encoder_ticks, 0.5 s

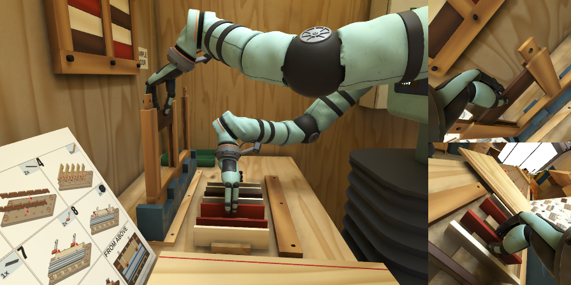R joints 39 12 -29 78 86 -94 -25, 463 -9 44, 0 0 -100, 0 100 0, 15, tips 13 26 104, 18 53 105, 4 53 105. L joints 80 11 -41 59 62 -97 76, 632 -33 273, 2 -4 -100, -100 7 -2, 4, tips 13 -33 105, 18 -50 106, 3 -48 105. Torso joints 317. Base. Camera 451 593 353, 9 -97 -24, -100 -9 -1
2495,2190,1718,2931,3032,977,1766,15,13,26,104,18,53,105,4,53,105,2959,2177,1583,2720,2756,944,2912,4,13,-33,105,18,-50,106,3,-48,105,317,0,0,2048

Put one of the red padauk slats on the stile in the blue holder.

2495,2190,1718,2931,3032,977,1766,15,13,25,104,18,53,105,4,54,105,2863,2149,1522,2679,2637,1105,2878,0,13,-42,102,18,-46,105,3,-43,103,317,0,0,2048
